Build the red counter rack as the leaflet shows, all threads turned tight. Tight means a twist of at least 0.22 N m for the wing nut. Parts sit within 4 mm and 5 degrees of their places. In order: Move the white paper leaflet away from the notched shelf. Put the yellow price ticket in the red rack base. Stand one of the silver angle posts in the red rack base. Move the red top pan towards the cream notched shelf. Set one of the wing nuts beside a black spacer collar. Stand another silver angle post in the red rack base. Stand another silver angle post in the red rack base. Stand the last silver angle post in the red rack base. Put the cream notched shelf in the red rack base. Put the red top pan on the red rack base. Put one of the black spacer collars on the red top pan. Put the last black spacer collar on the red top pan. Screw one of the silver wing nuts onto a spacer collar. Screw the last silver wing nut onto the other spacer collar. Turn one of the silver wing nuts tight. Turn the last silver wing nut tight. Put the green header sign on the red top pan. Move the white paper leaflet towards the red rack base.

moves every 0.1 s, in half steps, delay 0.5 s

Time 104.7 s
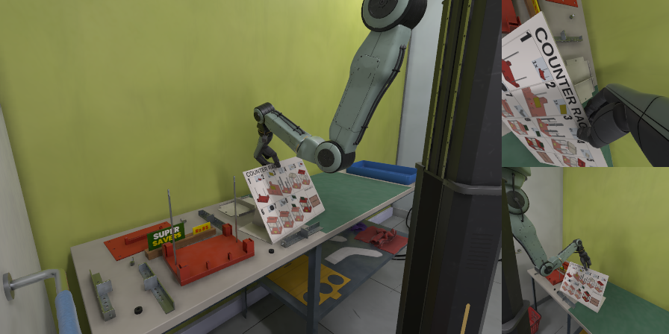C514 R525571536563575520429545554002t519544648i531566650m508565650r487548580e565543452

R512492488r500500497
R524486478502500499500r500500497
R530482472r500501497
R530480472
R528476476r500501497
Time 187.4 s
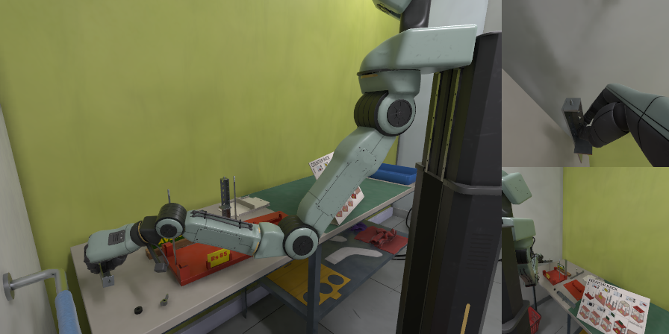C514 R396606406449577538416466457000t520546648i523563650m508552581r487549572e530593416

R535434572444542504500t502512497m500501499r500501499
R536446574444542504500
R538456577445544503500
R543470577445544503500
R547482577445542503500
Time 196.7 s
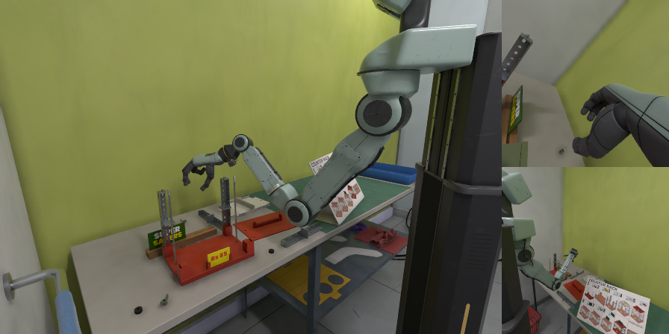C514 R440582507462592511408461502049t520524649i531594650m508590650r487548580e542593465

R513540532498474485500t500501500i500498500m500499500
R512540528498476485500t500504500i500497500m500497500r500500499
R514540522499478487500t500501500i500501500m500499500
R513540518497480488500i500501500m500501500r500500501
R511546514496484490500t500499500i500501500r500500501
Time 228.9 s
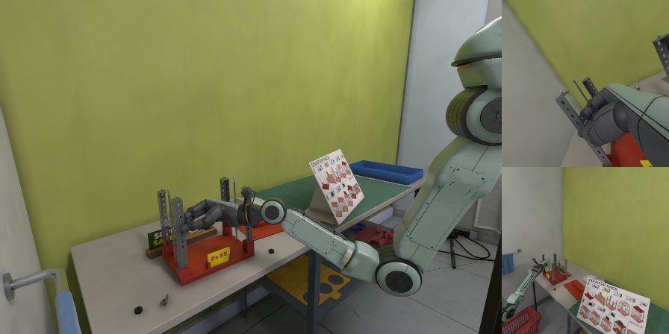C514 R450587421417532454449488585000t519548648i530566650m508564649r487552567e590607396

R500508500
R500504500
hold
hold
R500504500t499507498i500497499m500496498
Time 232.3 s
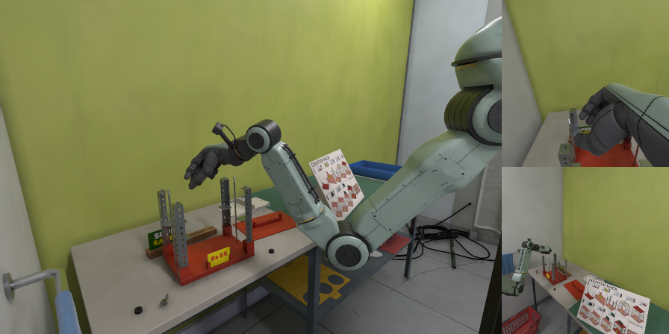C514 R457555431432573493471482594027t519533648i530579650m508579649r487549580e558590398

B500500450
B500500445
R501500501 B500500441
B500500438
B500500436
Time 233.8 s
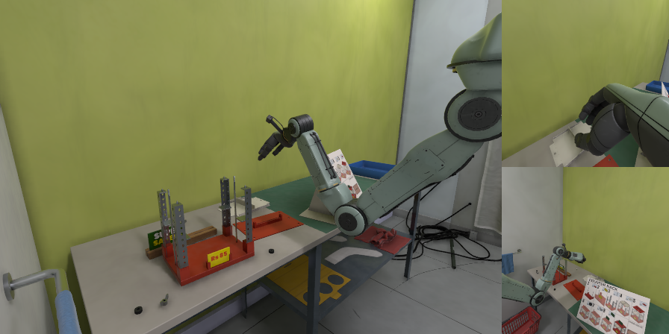C514 R514555523439573530526482595027t519533648i530579650m508579649r487549580e580590440

B500500468
R498500500 B500500475
B500500482
R496498497 B500500490
B502500498
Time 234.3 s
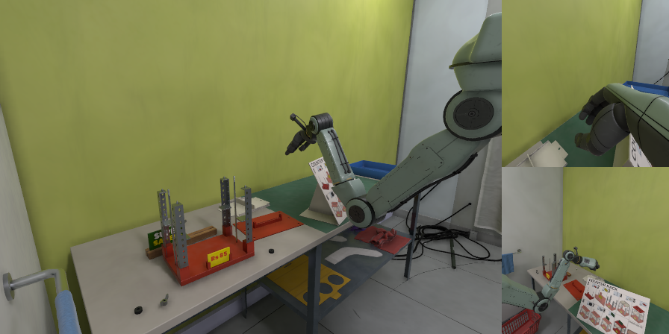C514 R545555546447573542545482588027t519533648i530579650m508579649r487549580e594590451

B509500506
B520500515
B531501523
R493506505 B541501529
B548501532
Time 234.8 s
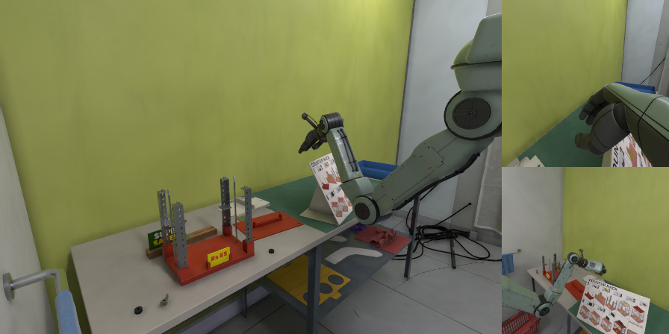C514 R559555554450573547553482583027t519533648i530579650m508579649r487549580e600590455

R498502502 B553502535
B555502538
B554502536
B551502534
B545501531
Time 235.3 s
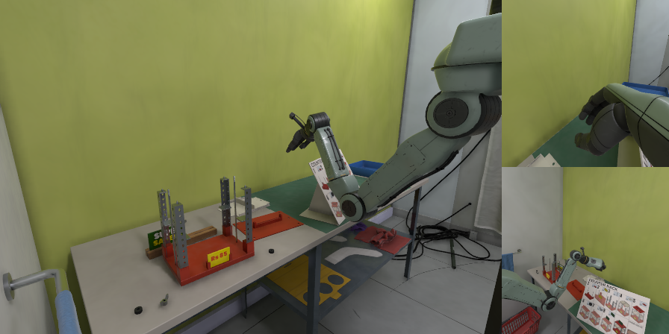C514 R542554559448573544547482586027t519533648i530579650m508579649r487549580e588590463

B538501525
R503496497500500500500 B528501519
R505496498 B516500511
R505496498
hold
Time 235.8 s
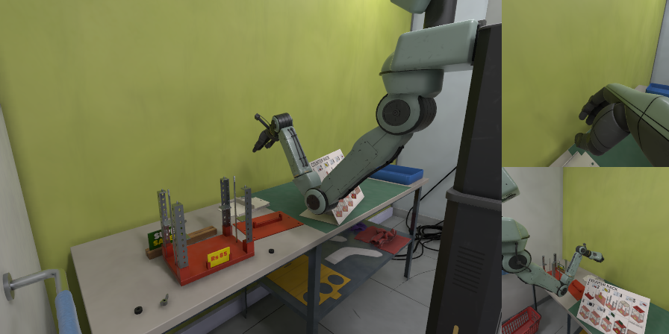C514 R501555568442573536535482592027t519533648i530579650m508579649r487549580e561590479

hold
hold
hold
hold
hold
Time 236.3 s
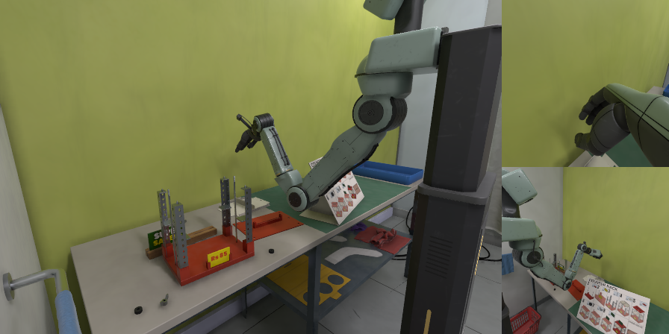C514 R483555571441574532529482594027t519533648i530579650m508579649r487549580e548589486

E501500
E512500
E538500
E571500
E600500
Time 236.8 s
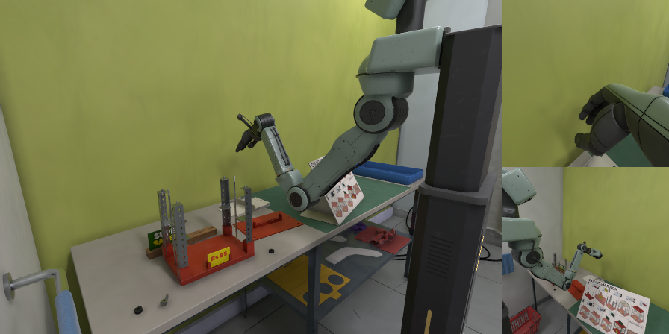C514 R483555570440574532529482594027t519533648i530579650m508579649r487549580e548589486

E616500
E615500
E596500
E562500
hold
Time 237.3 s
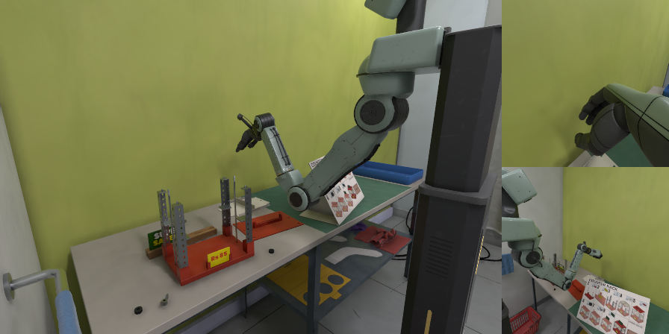C514 R484555570440573532529482594027t519533648i530579650m508579649r487549580e548589486

hold
hold
hold
hold
hold
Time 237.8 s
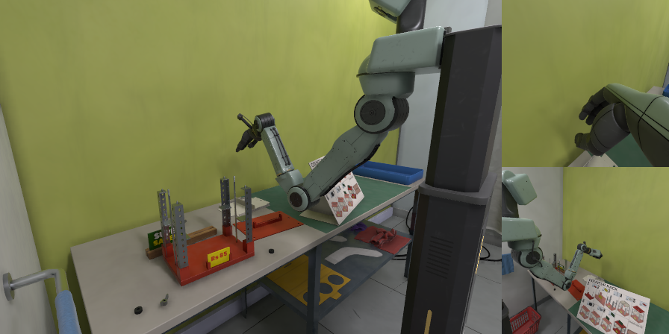C514 R484555570440573532529482594027t519533648i530579650m508579649r487549580e548589486

R500520500496508495500
R500546500491516491500
R498572501485524487500
R498590501482530484500
R497604499479536479500
R500610500479538477500
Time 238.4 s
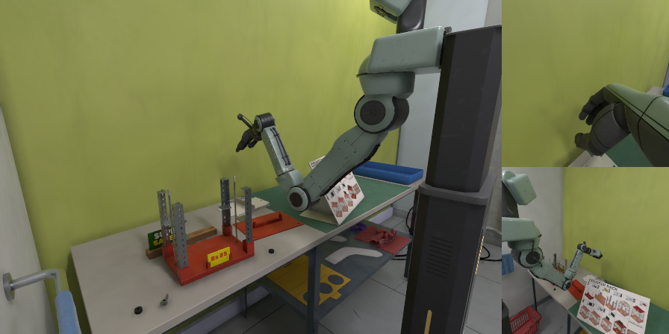C514 R484555570441574533530483594027t519533648i530579650m508579649r487549580e548589486

R501608497478536475500
R503604497478532475500
R504598498479530477500
R505594498481526478500
R504586498486518482500
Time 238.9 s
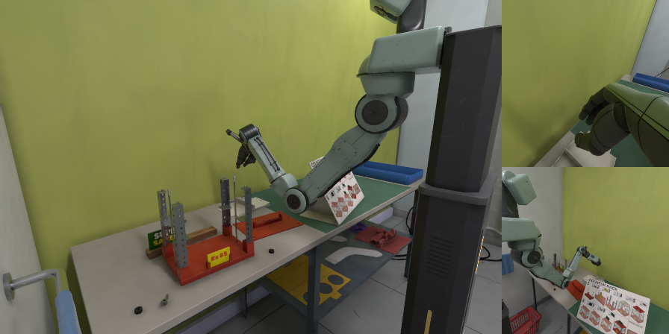C514 R484579570462587533553491585027t519533648i530579650m508579649r487549580e544590481

R502574499491510489500
R501552502496504495500
R501536502
R500520500
R500508500
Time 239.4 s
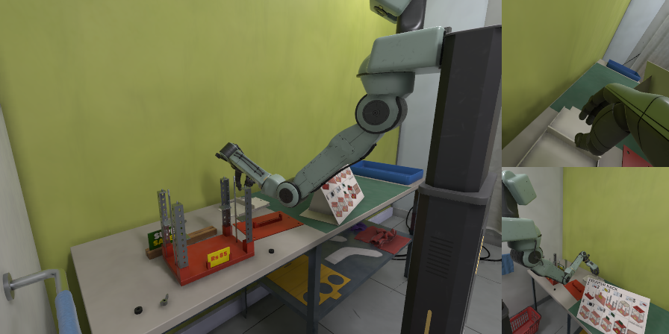C514 R487608569491597522573491568027t519533648i530579650m508579649r487549580e537584483

R498502501
hold
hold
R500510500i500499500
R500522500498500501500t500504500i500496500m500497500
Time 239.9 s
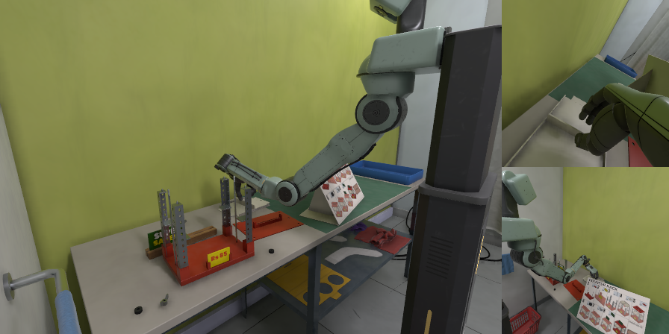C514 R487619570495598519575491566027t519533648i530579650m508579649r487549580e536583483

R499528503i500495500m500496500
R499528503t500504500i500495500m500496500
R501520502t500504500i500495500m500496500
R500510500i500495500m500496500
R500504500t500503500i500495500m500496500
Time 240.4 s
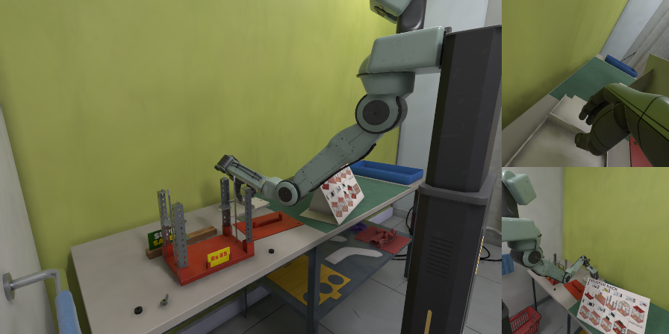C514 R487620570495598519575491566027t519533648i530579650m508579649r487549580e536583483

Rt500504500i500494500m500496500
R500500500i500494500m500496500
Rt500504500i500494499m500496500
Rt500504500i500499499m500496500
Rt500504500m500495500
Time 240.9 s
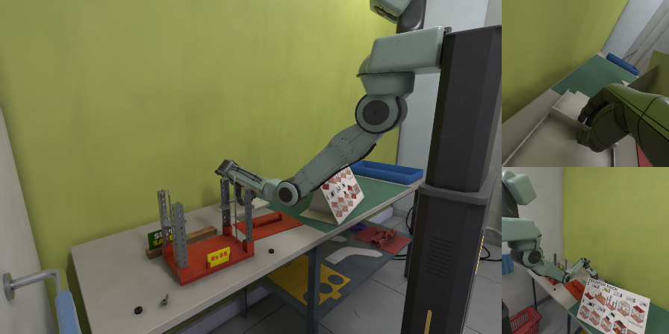C514 R487627570495598518575492566014t519539648i530571650m508573649r487549580e537583483

Rt500499500m500495500
Rt500502499i500499500m500500499
Rt501509497i499496499m499498498r500500498
R500494500t501516495i499493498m499495497r500500496
R500484500t502517494i498492497m499493497e500484500
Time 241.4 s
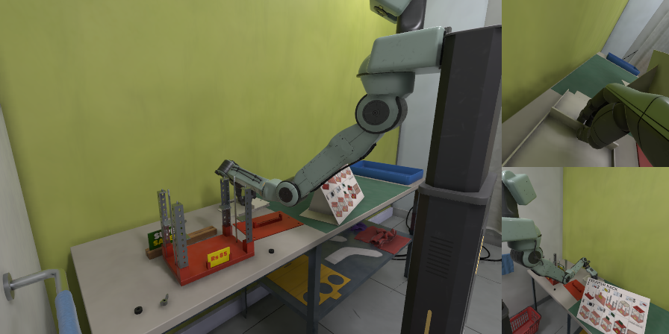C514 R487627570495598518575492566003t520544649i531565650m508567650r487549580e537583483

R500470500r500500496e500470500
R500460500i498492497m500492496r500500497e500462500
R502452499r500500497e500460500
R500446500r500501497e498458501
R500452500e498460501
R500458500t501515495r500501497e500462500
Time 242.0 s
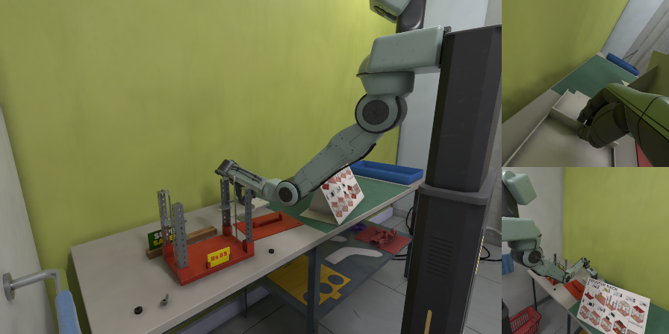C514 R487626570495598518575492566000t519546648i531565650m508565649r487549576e537582483

R500458500e500462500
R500460500r500501497e500462500
R500462500e500462500
R499460498e500462500
R499460498r500501499e500462500
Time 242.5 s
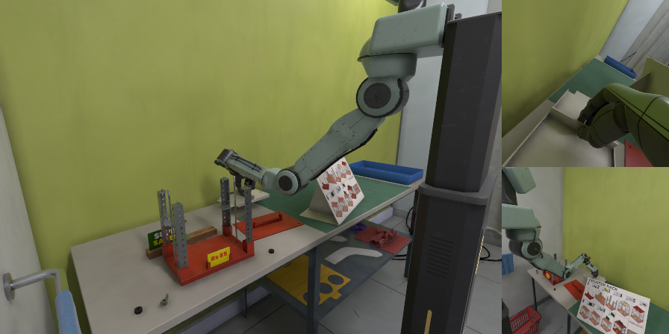C514 R487613570495598518575492566000t520546648i530565650m509564649r487550572e537571483

R502462499e500462500
R502460499e500462500
R500460500e500462500
R500460500e500462500
R500460500e500462500
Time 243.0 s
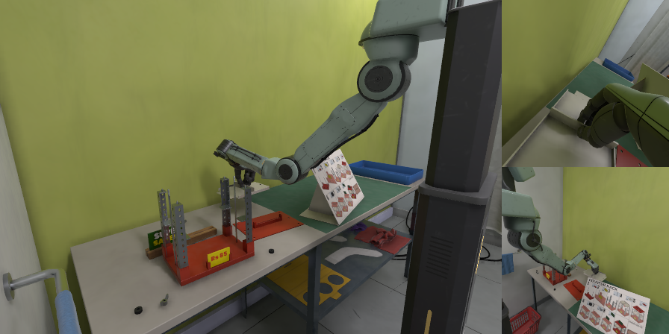C514 R487602570495598518575492566000t520546648i530564650m509564649r487551568e537561483

R500460500e500462500
R502460499e500462500
R502460499e500462500
R500460500e500462500
R499462498e500462500
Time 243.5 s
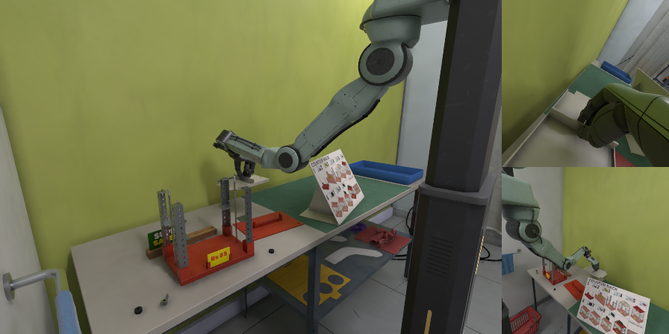C514 R487592570495598518575492566000t520546648i530564650m509564649r487552568e537550483

R499468498m499493497e501462497
R500478500e502468499
R500488500e502484499
hold
hold
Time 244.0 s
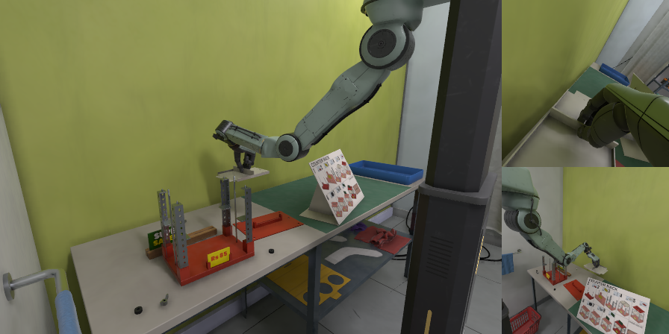C514 R487581570495598518575492566000t520546648i530564650m509564649r487552568e537539484

hold
hold
R491488484500486500500
R481478467500470500500
R474470448500458500500
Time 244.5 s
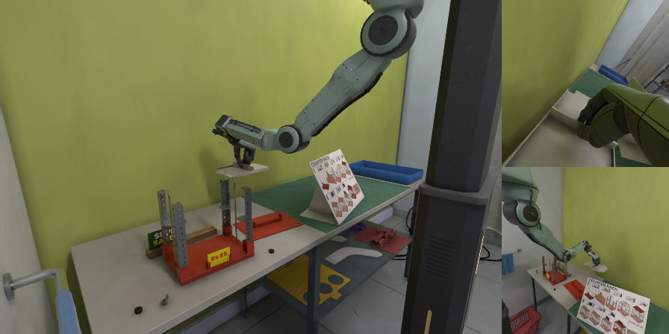C514 R487577570495598518575492566000t520546648i530564650m509564649r487552568e537533483

R470462439502450499500
R466458430502442499500
R465456422500436500500
R466452414498432501500
R466450410498428501500
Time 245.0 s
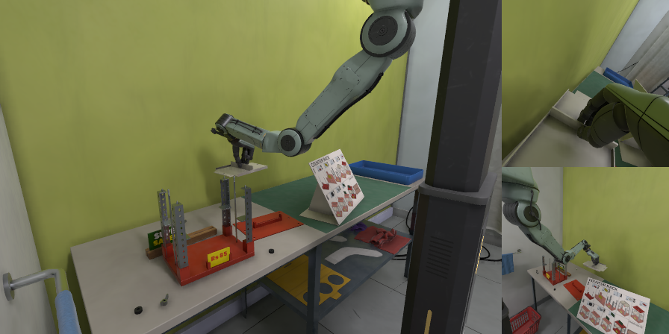C514 R484575567493598517567492574000t520546648i530564650m509564649r487552568e539537480

R467452407500428500500
R470454404498428501500
R473456400498426501500
R477460401498426501500
R478464398496428502500
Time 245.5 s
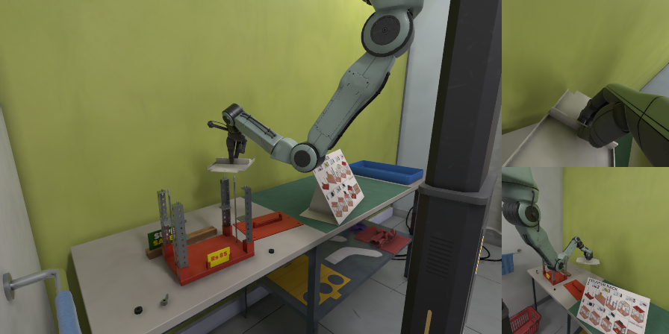C514 R475563546485598511516491598000t520546648i530564650m509564649r487552568e548547467

R480468397496428502500
R481470399497426499500
R484472400497426499500
R484474400496426500500
R486478399496428500500
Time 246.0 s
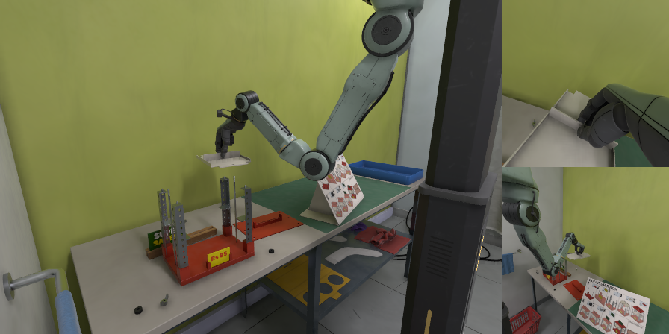C514 R467551519481598500449490585000t520546648i530564650m509564649r487552568e555552461

R488480400497428499500
R491486401497426499500
R491496406496428500500
R493508411497430499500
R494522424498438501500
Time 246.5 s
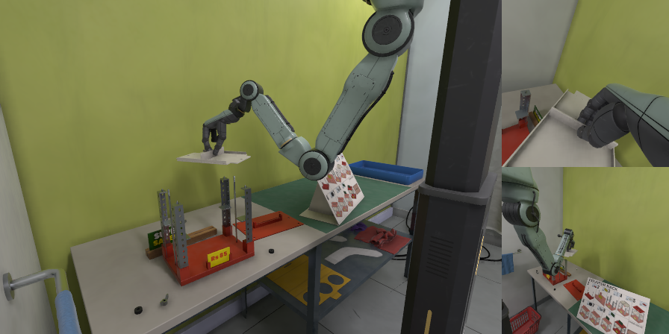C514 R462544490487598488406491532000t520546648i530564650m509564649r487552568e553551462

R495540441498452501500
R496546462497468499500
R500540485497486499500
R502526499
R501512502
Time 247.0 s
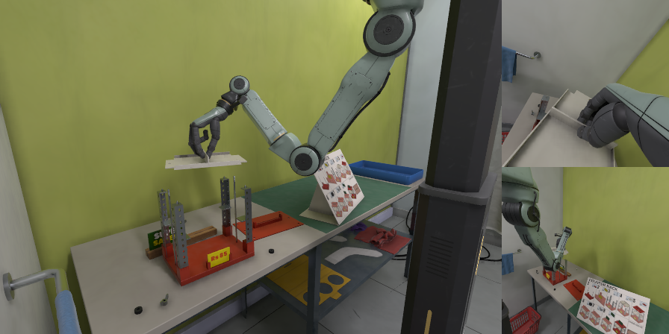C514 R460542463498598483407492465000t520546648i530564650m509564649r487552568e545547462

hold
hold
R500498500
R500502500501502502500
R502506499503502503500
